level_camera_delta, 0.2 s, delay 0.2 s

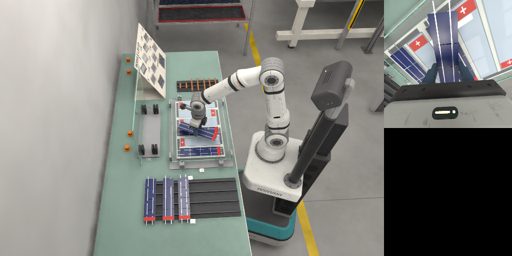R 30 1252 949, 0 100 -1, 39 1 92, 51. Base. Camera 1322, 0 79 61, 100 0 0

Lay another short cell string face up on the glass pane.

R498501605501465501496 B500500500
